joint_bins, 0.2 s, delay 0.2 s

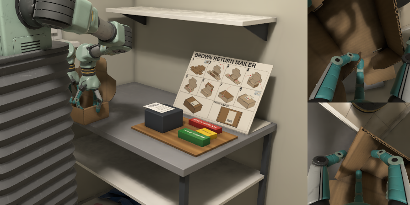R joints 70 -2 -103 67 98 -84 18, 498 61 57, 3 -1 -100, 18 98 0, 67, tips 0 -42 147, 36 21 147, -36 21 147. L joints 35 12 -19 74 70 -129 53, 544 213 45, 1 -6 -100, -99 14 -2, 69, tips 0 113 127, 7 -2 143, -7 1 142. Torso joints 457. Base. Camera -701 -956 592, 82 48 -31, 51 -86 1

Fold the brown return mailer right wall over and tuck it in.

126 126 127 123 127 127 127 108 128 128 128 126 127 128 130 127 128 128 128 128 128 128 128 128 97 128 128 128 128 128 128 128 128 128 128 128 128 128
